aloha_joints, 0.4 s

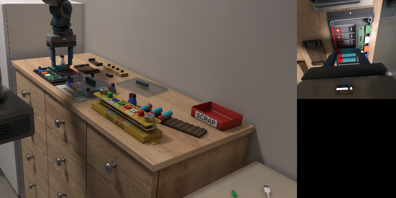R joints -56 40 -29 103 27 44 107, 483 293 951, 0 0 -100, -100 7 0, 63. Torso joints 585. Base. Camera -175 -922 1336, 65 67 -36, 74 -67 7
[-0.977, 0.704, -0.505, 1.794, 0.475, 0.766, 1.860, 0.57, 0.585, 0.000, 0.000, 0.000]

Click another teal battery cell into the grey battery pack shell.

[-0.968, 0.725, -0.491, 1.800, 0.490, 0.739, 1.849, 0.48, 0.586, 0.000, 0.000, 0.000]
